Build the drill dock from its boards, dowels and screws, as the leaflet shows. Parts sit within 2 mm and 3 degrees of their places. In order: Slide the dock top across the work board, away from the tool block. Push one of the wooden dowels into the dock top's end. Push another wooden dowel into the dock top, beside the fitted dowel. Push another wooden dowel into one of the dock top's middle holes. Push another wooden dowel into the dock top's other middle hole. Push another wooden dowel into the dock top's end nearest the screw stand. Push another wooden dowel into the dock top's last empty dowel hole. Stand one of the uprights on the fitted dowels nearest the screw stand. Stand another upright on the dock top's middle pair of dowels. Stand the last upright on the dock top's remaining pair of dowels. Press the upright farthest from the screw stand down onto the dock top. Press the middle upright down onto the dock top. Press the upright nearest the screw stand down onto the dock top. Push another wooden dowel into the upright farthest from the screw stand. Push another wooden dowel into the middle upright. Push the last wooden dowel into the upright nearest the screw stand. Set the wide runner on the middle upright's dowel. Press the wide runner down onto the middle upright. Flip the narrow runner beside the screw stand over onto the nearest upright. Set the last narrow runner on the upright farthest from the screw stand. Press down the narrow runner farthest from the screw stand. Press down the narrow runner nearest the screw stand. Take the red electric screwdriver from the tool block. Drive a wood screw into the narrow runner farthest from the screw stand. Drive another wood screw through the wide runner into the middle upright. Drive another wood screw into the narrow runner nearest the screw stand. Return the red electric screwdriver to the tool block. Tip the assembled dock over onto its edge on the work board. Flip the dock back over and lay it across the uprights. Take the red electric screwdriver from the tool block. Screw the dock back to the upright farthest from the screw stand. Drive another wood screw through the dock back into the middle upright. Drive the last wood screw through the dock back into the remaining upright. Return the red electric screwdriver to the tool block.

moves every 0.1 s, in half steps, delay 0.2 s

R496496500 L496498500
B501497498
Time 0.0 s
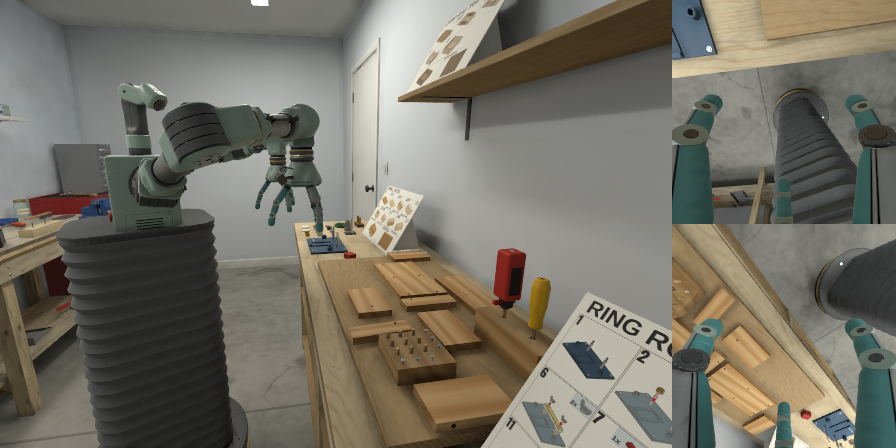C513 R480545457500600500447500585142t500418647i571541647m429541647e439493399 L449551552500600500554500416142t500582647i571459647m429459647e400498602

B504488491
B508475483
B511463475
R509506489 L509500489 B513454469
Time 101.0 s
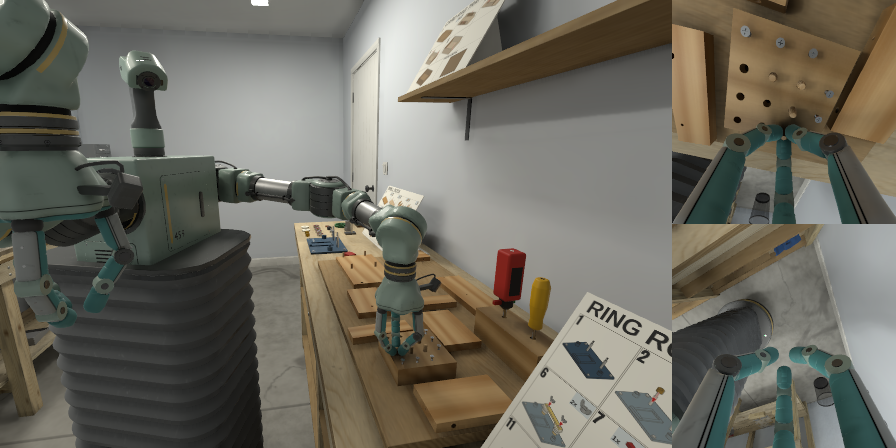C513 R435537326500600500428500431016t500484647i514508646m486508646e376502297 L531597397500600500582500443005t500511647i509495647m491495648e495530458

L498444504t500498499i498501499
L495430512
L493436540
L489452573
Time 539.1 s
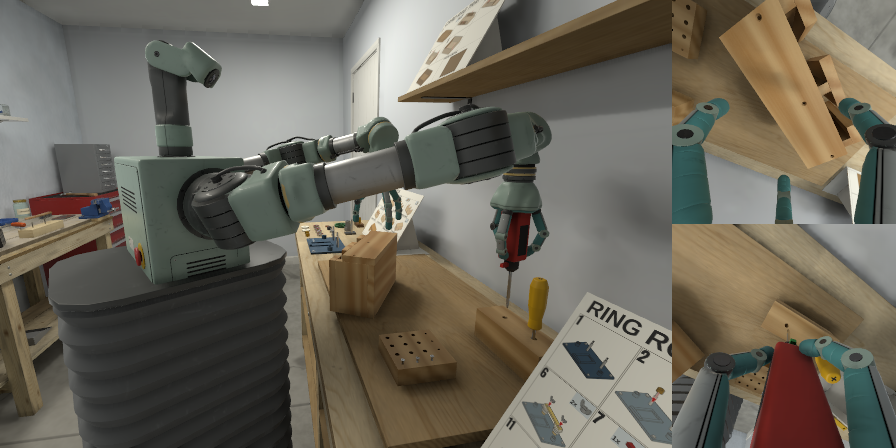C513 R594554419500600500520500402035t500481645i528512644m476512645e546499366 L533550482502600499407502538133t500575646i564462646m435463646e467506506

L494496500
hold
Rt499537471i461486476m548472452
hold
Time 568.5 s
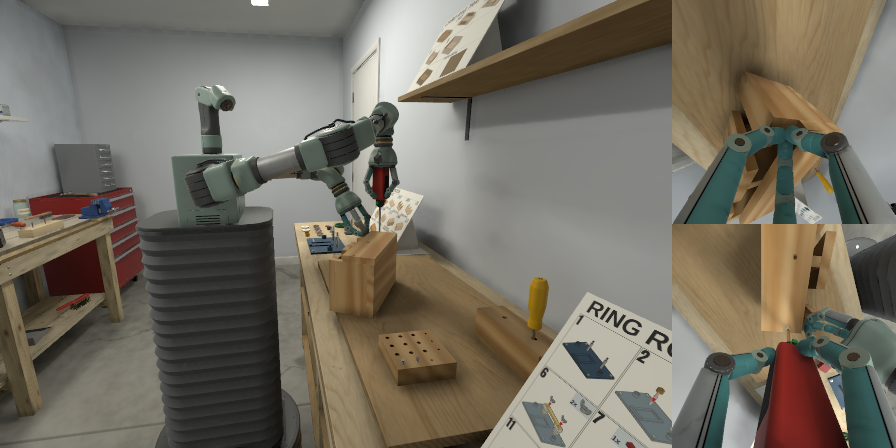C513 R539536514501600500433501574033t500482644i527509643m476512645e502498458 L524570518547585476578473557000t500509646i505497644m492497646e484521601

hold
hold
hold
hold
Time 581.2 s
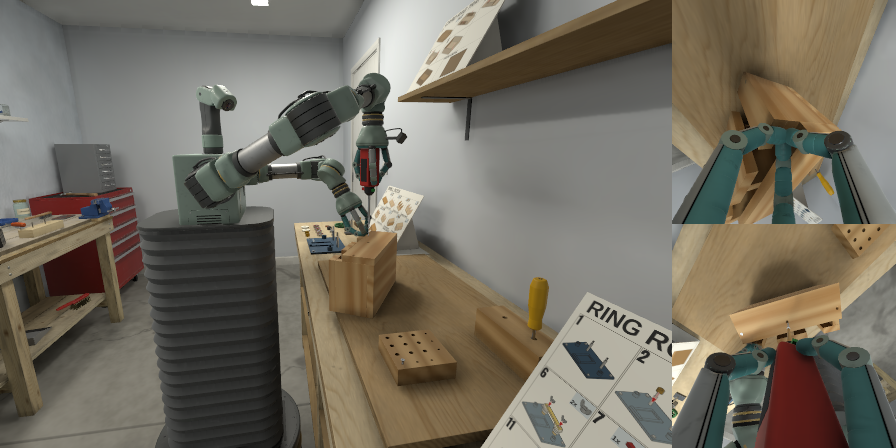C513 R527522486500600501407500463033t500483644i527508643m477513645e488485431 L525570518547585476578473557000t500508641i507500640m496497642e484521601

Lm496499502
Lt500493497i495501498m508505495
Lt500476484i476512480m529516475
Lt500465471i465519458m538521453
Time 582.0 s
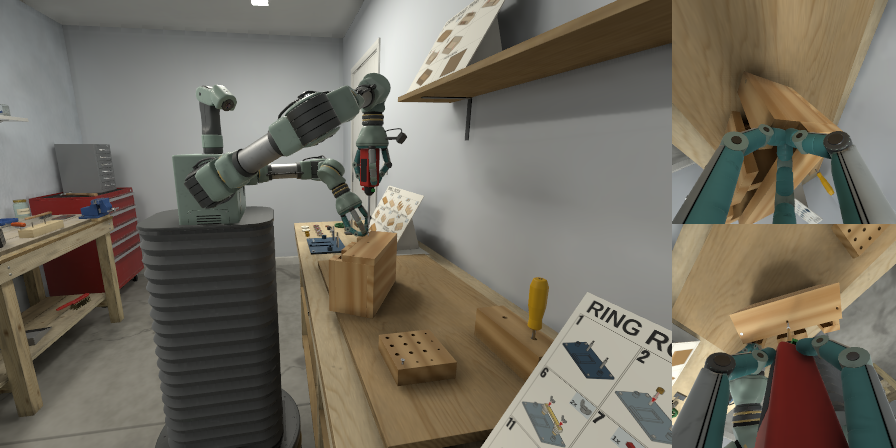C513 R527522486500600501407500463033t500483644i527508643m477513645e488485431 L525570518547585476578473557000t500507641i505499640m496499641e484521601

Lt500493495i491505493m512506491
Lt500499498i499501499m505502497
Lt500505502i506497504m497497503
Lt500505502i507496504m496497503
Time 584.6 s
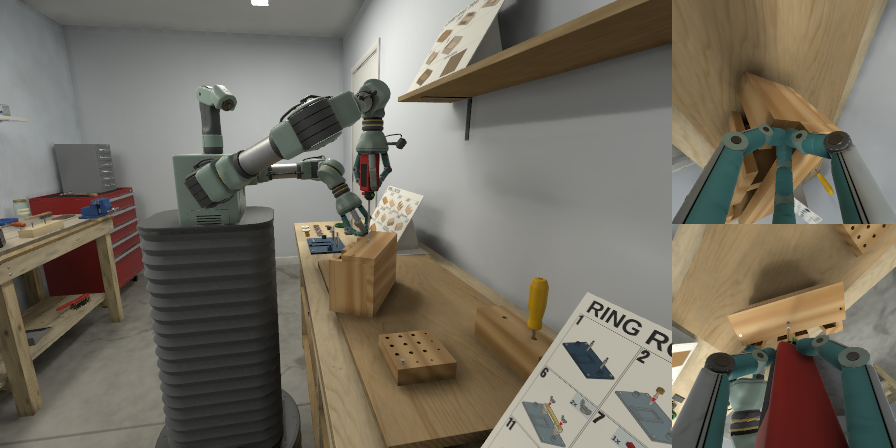C513 R527526487500600501407500463033t500483644i527508643m477513645e489487430 L525570518547585476578474557000t500507641i505499640m496498642e484521601

Lt500504501i504497503m498499501
Lt500506503i507496505m496498503
hold
Lt500491496i493503495m511506492
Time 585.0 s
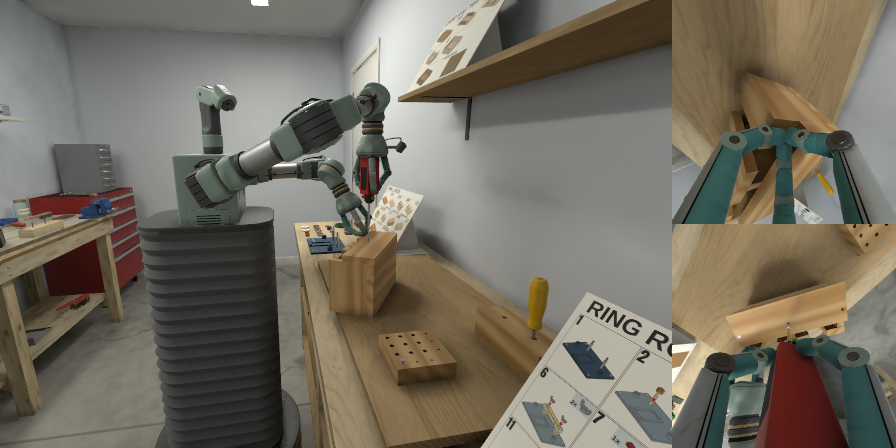C513 R527528487500600501407500463033t500483644i527508643m477513645e489489430 L525570518547585476578473557000t500510642i506498640m494497642e484521601

Lt500473483i475514476m530517471
Lt500464469i465520454m538521449
R498496502 Lt500470475i468517463m533519458
R496504502 Lt500476481i473515473m528517469
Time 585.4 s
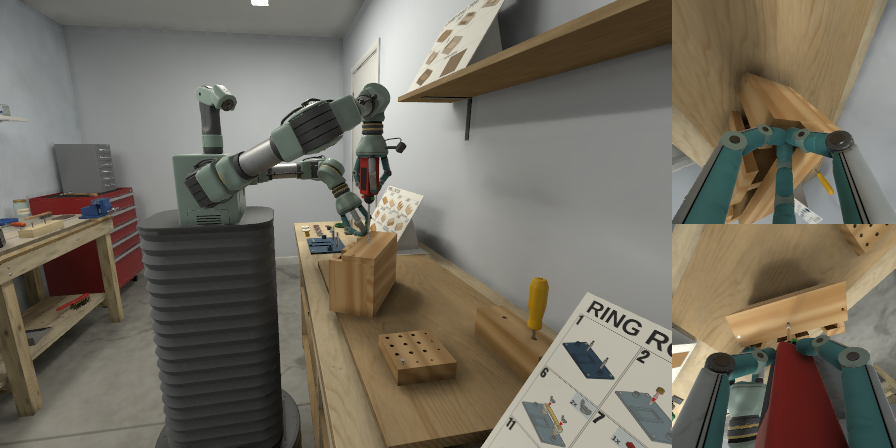C513 R527528487500600501407501463033t500483644i527508643m477513645e489489430 L525570518547585476578474557000t500508642i506498640m495498642e484521601

R496514502 Lt500482486i479512480m523514477
R496522502 Lt500487491i484509487m518510485
R496524502 Lt500493495i491506494m512506492
R496526502 Lt500499498i497502499m505503497
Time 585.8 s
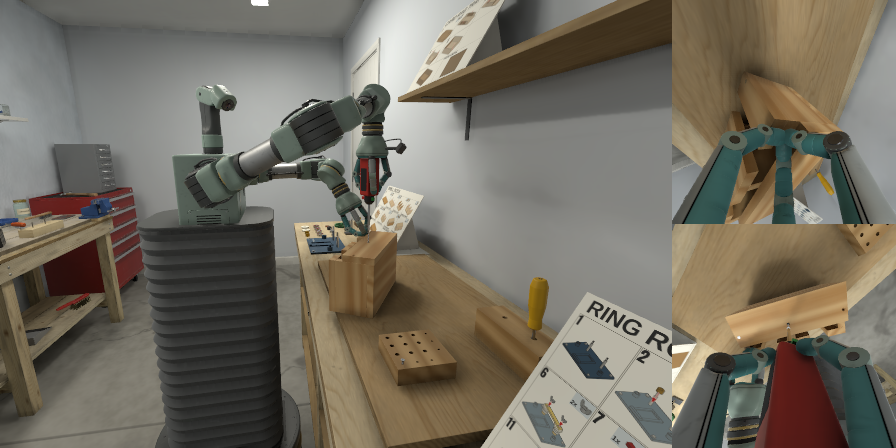C513 R527529487500600501407501463033t500483644i527508643m477513645e489490430 L525570518547585476578473557000t500506641i506498639m496497641e484521601

R496524502 Lt500505502i504498504m498499503
R498524502 Lt500506503i506497505m496497504
Ri458484469m546473456 Lt500504502
R502526500 Lt500485492i485508489m517510486
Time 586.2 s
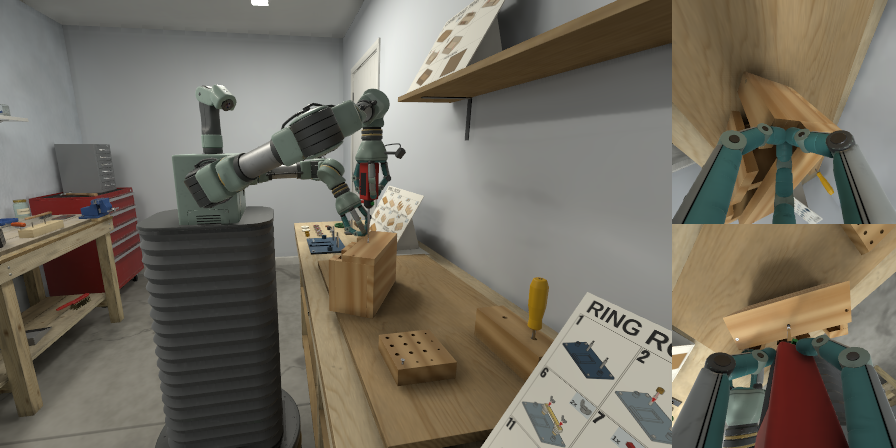C513 R526532487501600501407501463033t500483644i527508643m477514645e490491429 L524570518547585476578473557000t500510642i507498641m494497642e484521601

Lt500469478i469517469m534520463
Lt500465470i464520454m537522449
Lt500472476i468517464m533519460
R498526500 Lt500478482i473514473m527517470
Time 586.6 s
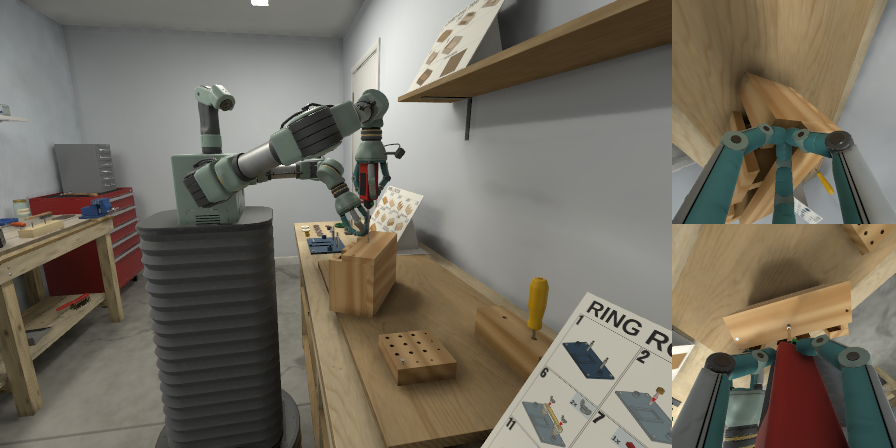C513 R526532487501600501407501463032t500483643i527508643m477513645e490492429 L524570518547585476578473557000t500508642i506499640m496498642e484521601

Lt500483487i478511481m521514478
Lt500489492i484507488m515511486
Lt500494495i491503494m509507492
R500524500 Lt500500499i497499500m502503498
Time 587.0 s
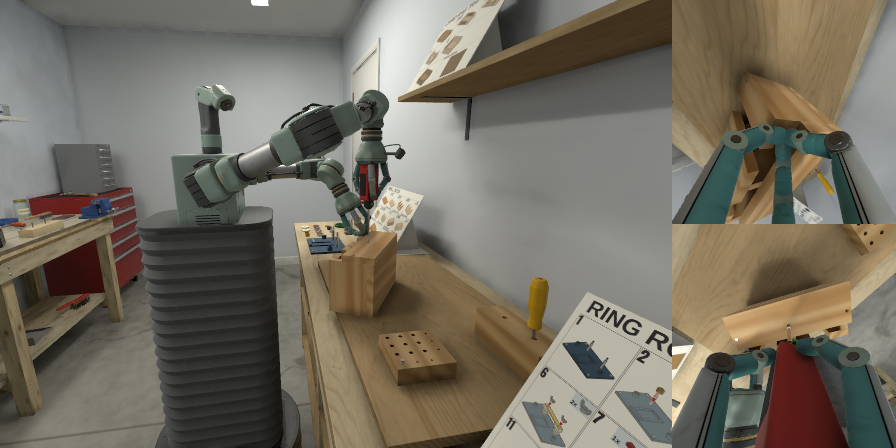C513 R526533487501600500407501462032t500483643i527508643m477513645e490492429 L524570518547585476578473557000t500507641i507500640m497497641e484521601

R500524500 Lt500505502i505495504m495499503
R498524500 Lt500505503i505494505m495499504
R498524500 Lm496499503
Lt500485492i485506490m518510486
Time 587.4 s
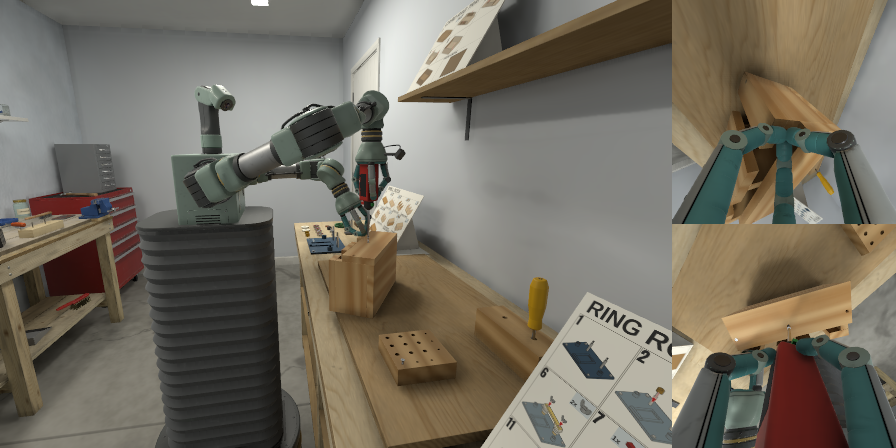C513 R527533487501600500407501462032t500483643i527508643m477513645e490492429 L524570518547585476578473557001t500511642i508499641m494497642e484521601

R500524498 Lt500469478i469516469m535520463
Lt500466470i464520454m538521449
Lt500472477i469517464m534519460
R498524500 Lt500478482i474515473m529516469
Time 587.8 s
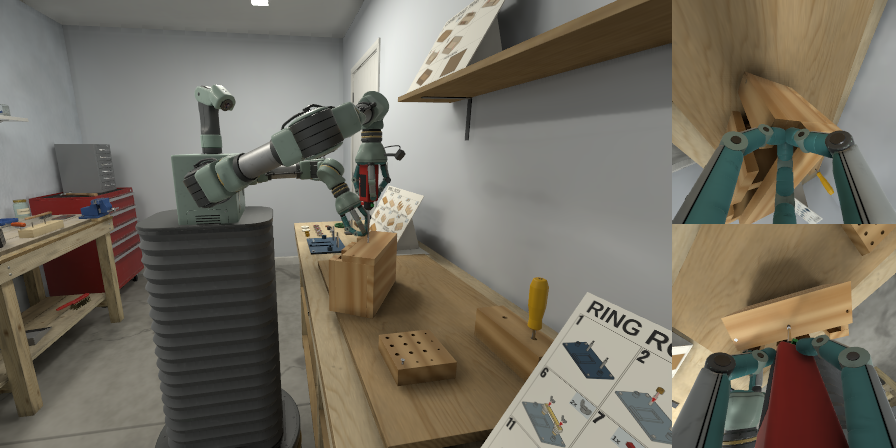C513 R527533487501600500407501462033t500483643i527508643m477514645e490492429 L524570518547585476578473557000t500508641i505499640m495499642e484521601

Lt500483487i479512480m524513477
Lt500489492i486509488m518509485
Lt500494496i492505494m511505492
R498522500 Lt500500499i499501499m504501497
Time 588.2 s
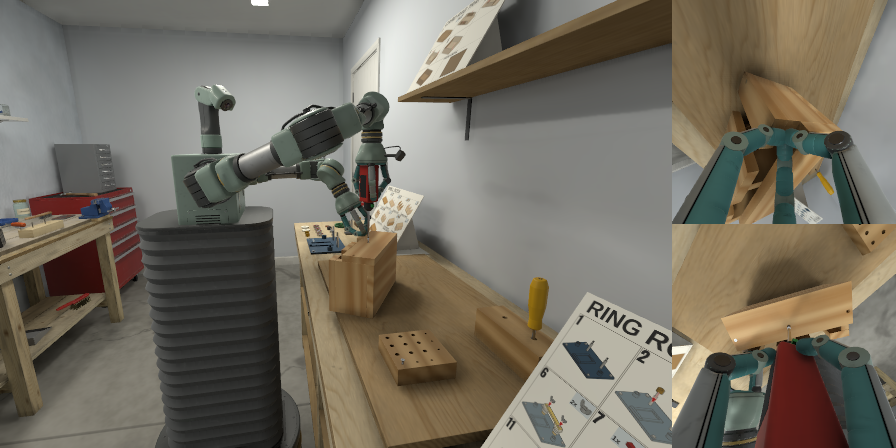C513 R527534487501600500407501462033t500483643i527508643m477514645e490492429 L524570518547585476578473557000t500507641i505499640m495498642e484521601

R498522500 Lt500506503i506497504m496497503
Li506497504m496497503
hold
Lt500485491i486508489m518510486
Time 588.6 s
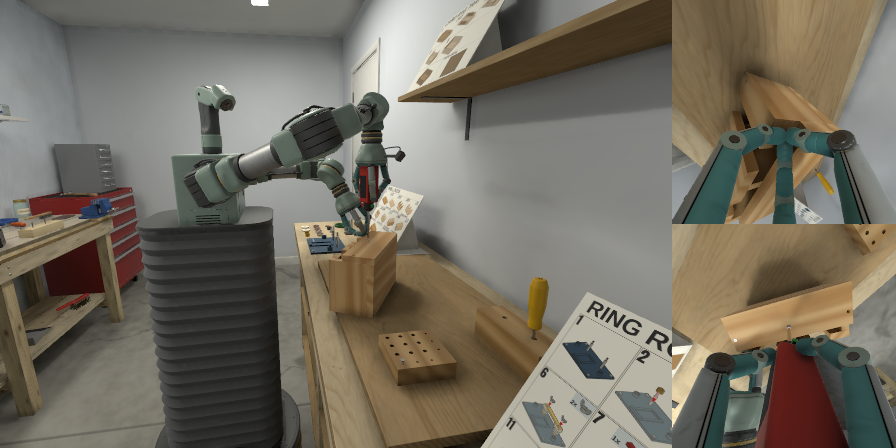C513 R526534487501600500407501462033t500483643i527508643m477514645e490493429 L524570518547585476578473557001t500511642i507498641m494497643e484521601

Lt500469478i469517469m535520463
Lt500466470i464520455m538521450
Lt500472477i468517465m533519461
Lt500478482i473514473m527517470
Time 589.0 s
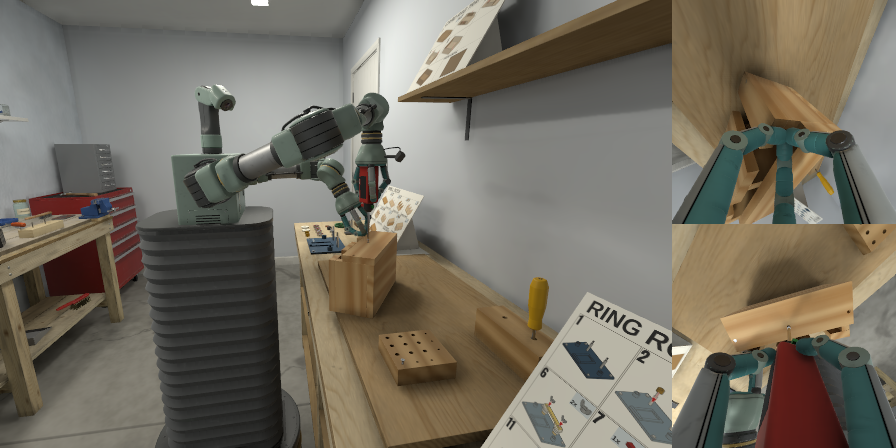C513 R526534487501600501407501462033t500483643i528508643m477514645e490493429 L524570518547585476578473557000t500508641i506500640m496498641e484521601

R498518500 Lt500483487i478511481m522514478
Lt500488492i484507488m516511486
R498518500 Lt500494496i491503494m509507492
Lt500500499i498500500m502503498
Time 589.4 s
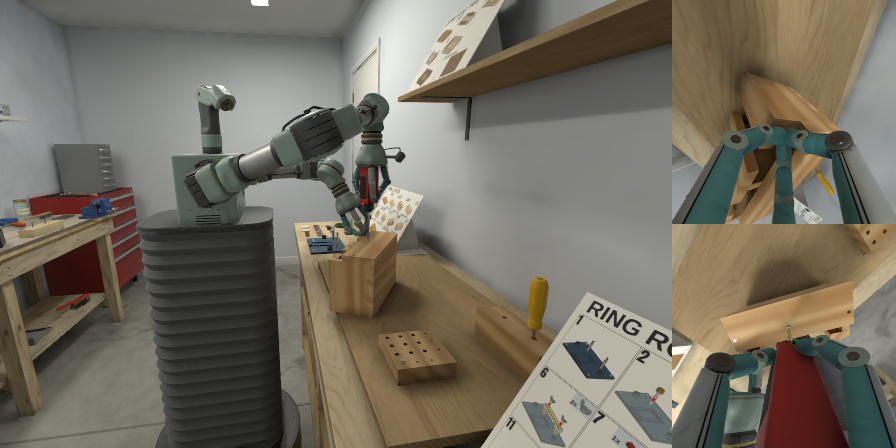C513 R527535487501600501408501462033t500483643i527508643m477514645e490493429 L524570518547585476578473557000t500507641i506500640m497498641e484521601

R498518500 Lt500506502i505496504m495499503
R498520500 Lt500505503i506495505m495498504
Li505496504m496498502
Lt500483491i484508488m520511484
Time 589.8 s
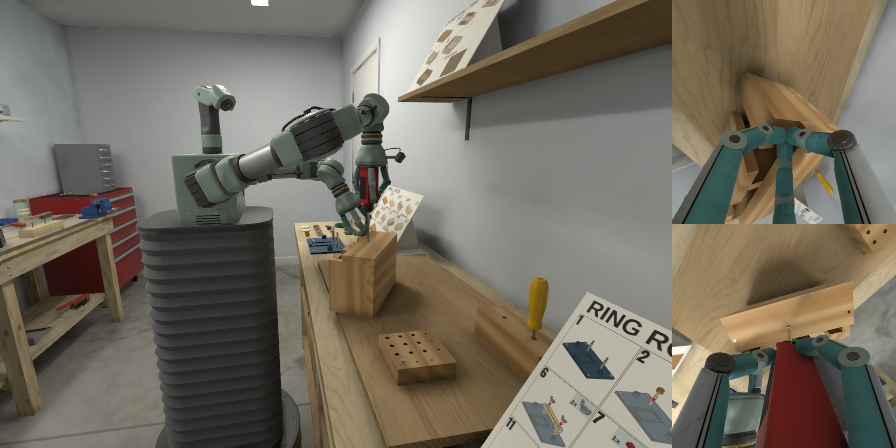C513 R526535487501600501408501462033t500483643i528508643m477514645e490493429 L524570518547585476578473557001t500511642i507499641m494498643e484521601

R500520500 Lt500468476i468517466m536520460
Lt500466470i464519454m537521450
Lt500472477i469517465m532519462
R498520500 Lt500478483i474514475m527516472
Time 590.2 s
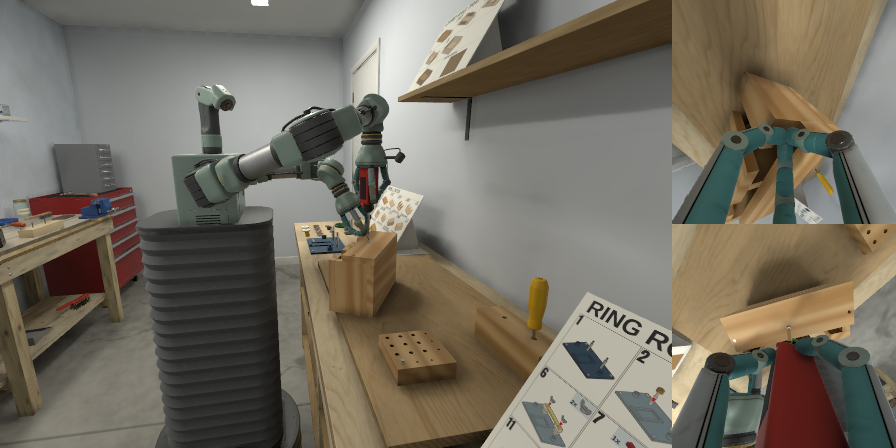C513 R526535487501600501408501462033t500483643i528508643m477514645e490493429 L524570518547585476578473557000t500508641i506499640m496499641e484521601

R498520500 Lt500483487i480511482m522513479
R498520500 Lt500489492i486508489m516509487
R498522500 Lt500495496i493504495m510505493
Lt500500499i499500500m502501499
